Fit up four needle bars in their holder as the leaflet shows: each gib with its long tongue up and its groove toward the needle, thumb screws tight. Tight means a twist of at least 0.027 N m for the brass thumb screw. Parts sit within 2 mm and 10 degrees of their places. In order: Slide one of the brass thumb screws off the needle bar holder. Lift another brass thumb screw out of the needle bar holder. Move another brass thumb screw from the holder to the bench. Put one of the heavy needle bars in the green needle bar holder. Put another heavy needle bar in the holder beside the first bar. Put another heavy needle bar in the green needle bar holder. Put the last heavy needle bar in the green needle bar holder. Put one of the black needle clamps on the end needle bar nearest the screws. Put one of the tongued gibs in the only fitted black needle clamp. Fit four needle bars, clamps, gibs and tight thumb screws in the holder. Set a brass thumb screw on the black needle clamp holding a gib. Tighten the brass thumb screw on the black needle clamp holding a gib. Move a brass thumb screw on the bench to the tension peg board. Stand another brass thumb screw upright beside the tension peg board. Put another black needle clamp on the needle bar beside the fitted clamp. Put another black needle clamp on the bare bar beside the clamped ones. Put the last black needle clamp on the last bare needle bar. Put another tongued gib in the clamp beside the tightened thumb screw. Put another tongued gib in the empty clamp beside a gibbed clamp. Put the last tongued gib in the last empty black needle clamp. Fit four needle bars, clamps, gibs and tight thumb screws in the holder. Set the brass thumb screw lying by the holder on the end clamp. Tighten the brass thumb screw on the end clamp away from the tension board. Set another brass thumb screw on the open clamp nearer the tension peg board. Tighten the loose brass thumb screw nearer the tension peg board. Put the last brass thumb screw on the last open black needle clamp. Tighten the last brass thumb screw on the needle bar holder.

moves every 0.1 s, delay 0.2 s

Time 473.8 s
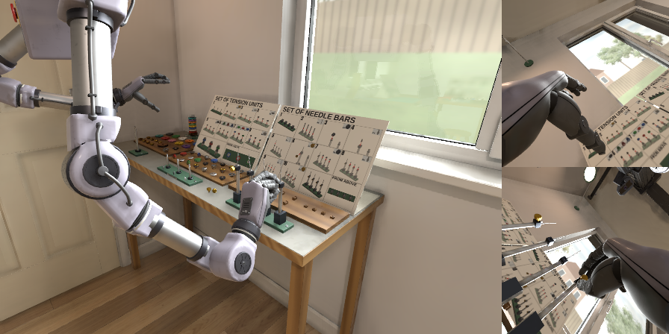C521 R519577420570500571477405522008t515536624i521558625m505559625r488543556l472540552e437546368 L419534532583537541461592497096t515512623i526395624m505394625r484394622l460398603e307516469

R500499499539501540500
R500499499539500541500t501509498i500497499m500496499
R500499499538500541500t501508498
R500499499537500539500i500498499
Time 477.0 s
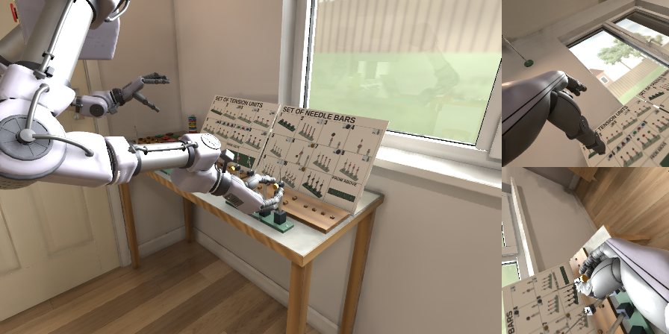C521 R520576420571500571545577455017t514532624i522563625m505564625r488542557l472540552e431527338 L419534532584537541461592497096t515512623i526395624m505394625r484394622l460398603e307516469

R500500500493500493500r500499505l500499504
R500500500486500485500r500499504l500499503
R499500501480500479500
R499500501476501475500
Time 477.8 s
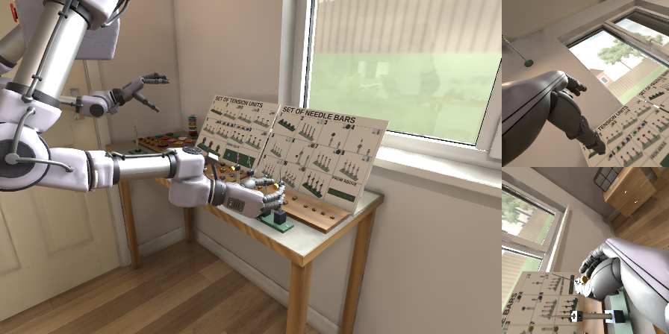C521 R520576419571500571568528432019t515530624i522564625m505564625r489540566l473538559e414536354 L419534532583537541461592497096t515512623i526395624m505394625r484394622l460398603e307516469

R499501501477501476500
R499500501474501473500
R499500502472500470500
R499500503468499466500
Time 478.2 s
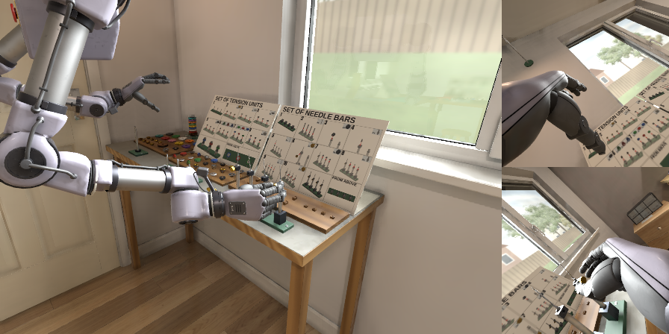C521 R520577419571501570569480430019t515530624i522564625m505564625r489540566l473538560e407541371 L419534532583537541461592497096t515512623i526395624m505394625r484394622l460398603e307516469

R500500502464499461500
R500500501463500460500
R500501500462500459500
R500501500462499460500
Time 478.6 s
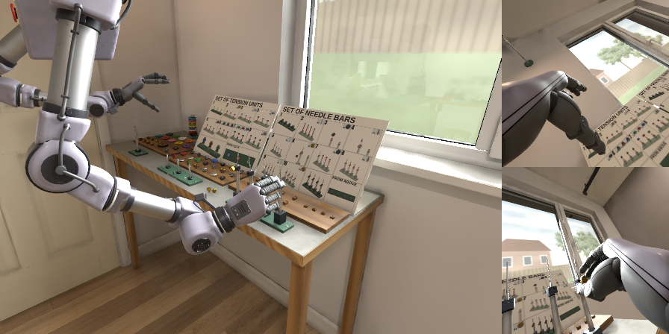C521 R519577420571501570544421457019t515529624i522564625m505564625r489540566l473538560e416546376 L419534532583537541461592497096t515512623i526395624m505394625r484394622l460398603e307516469

R501501499461499459500
R501501499461499459500
R501501499462499460500
R501501498461499460500
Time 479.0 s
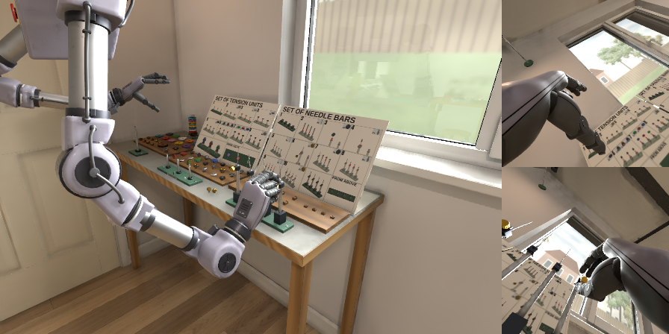C521 R519577420571500570491401510019t515529624i522564625m505564625r489540566l473538560e432548373 L419534532584537541461592497096t515512623i526395624m505394625r484394622l460398603e307516469

R501501498461499459500
R501501498461499460500
R501500498461500459500
R501499497460500459500
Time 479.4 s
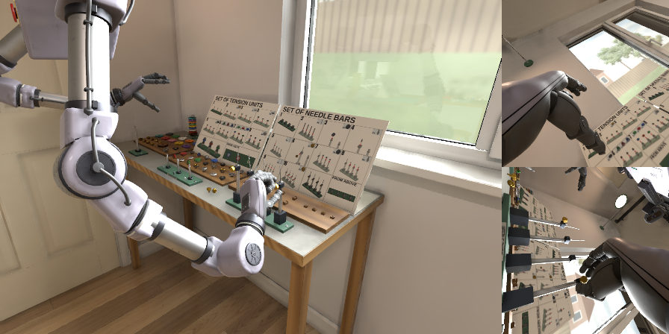C521 R519577420571500570444440557019t515529624i522564625m505564625r489540566l473538560e439543361 L419534532584537541461592497096t515512623i526395624m505394625r484394622l460398603e307516470

R501499498461499460500
R500499499461499460500
R500499499461500460500
R500499498461500460500
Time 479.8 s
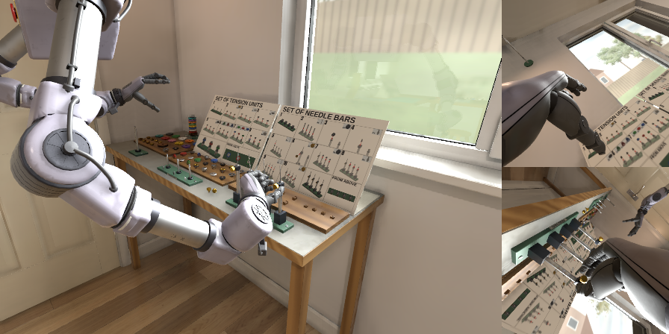C521 R520578420571500570431518570019t515529624i522564625m505564625r489540566l473538560e440533344 L419534532584537540461592497096t515512623i526395624m505394625r484394622l460398603e306516470

R500499499461500461500
R500498499468500468500
R500498500476500475500
R501499499486500485500
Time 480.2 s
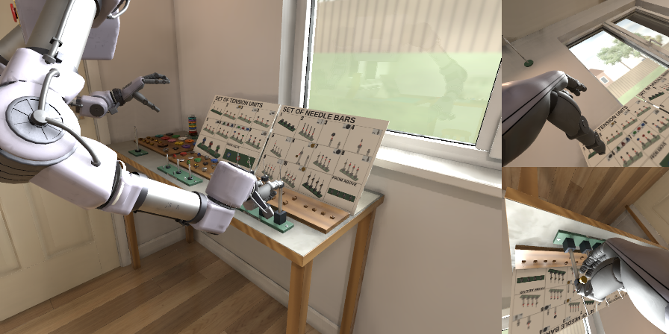C521 R520577420571500570460582540019t515529624i522564625m505564625r489540566l473538560e439522333 L419534532584537541461592497096t515512623i526395624m505394625r484394622l460398603e307516469

hold
R500500500
hold
Rt500501500m500499500
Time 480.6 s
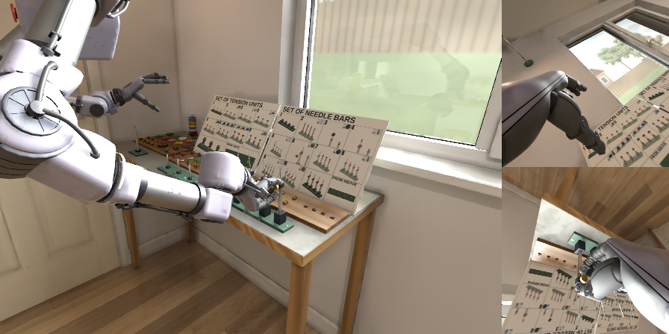C521 R520577419571500570476594525019t515529624i522564625m505564625r489540566l473538560e439519331 L419534532584537541461592497096t515512623i526395624m505394625r484394622l460398603e307516469

Rt500504500i500496500m500495500
Rt500505500m500495500
Rt500505500i500496500m500496500
Rt500503499i500499499m500498499
Rt500506498i500497499m500496498r500500498l500500498
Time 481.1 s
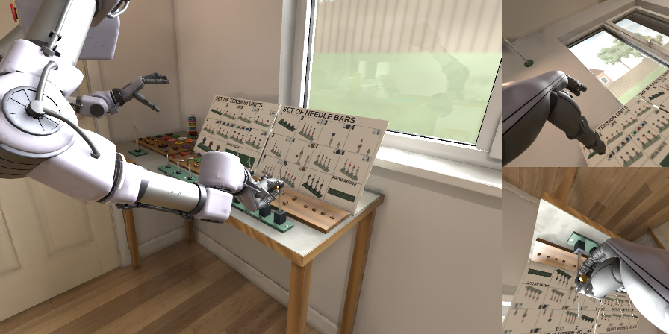C521 R520577419571500570476594525012t515533624i522561625m505560626r489540566l473538560e439519331 L419534532584537541461592497096t515512623i526395624m505394625r484394622l460398603e307516469

Rt501510497i500495499m500494498r500500497
Rt501510497m500495498l500500497
Rr500500497
R500500500505500506500t501510497i500495498m500495498r500500497l500500498
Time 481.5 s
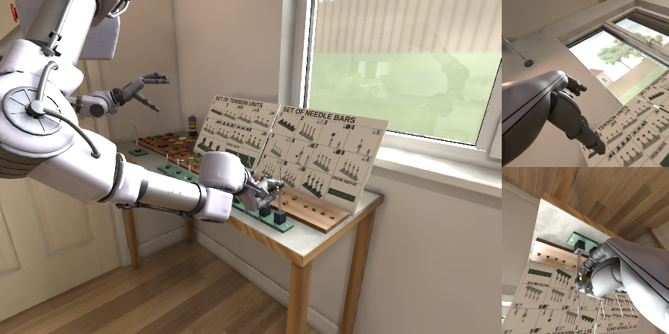C521 R520577419571500570476594525008t515535624i522559625m505558625r489540563l473538558e439519331 L419534532584537541461592497096t515512623i526395624m505394625r484394622l460398603e307516469

R500501500513500514500t501509497l500500498
R499501500523500523500r500500497l500500498
R499501500531500531500
R500501500535500536500t501510497r500501497l500501498
